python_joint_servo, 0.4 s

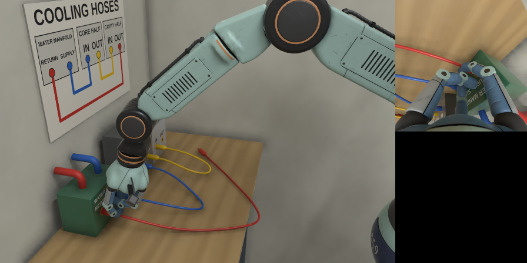R joints 1 49 75 -3 34 8, 650 -25 58, 24 -4 -97, 96 -13 24, 11, tips 0 23 113, 5 7 145, -6 6 146. Torso joints 280. Base. Camera 401 604 565, 10 -90 -41, -99 -11 0
arm.servo_j([0.025, 0.849, 1.317, -0.051, 0.601, 0.145])
arm.gripper.move(0.011)
arm.move_thumb(0.000, 0.023, 0.113)
arm.move_index(0.005, 0.007, 0.145)
arm.move_middle(-0.006, 0.006, 0.146)
torso.move(0.280)
base.move(0.000, 0.000, 0.000)

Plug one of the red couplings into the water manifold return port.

arm.servo_j([0.025, 0.853, 1.314, -0.052, 0.599, 0.145])
arm.gripper.move(0.020)
arm.move_index(0.013, 0.014, 0.145)
arm.move_middle(-0.015, 0.013, 0.146)
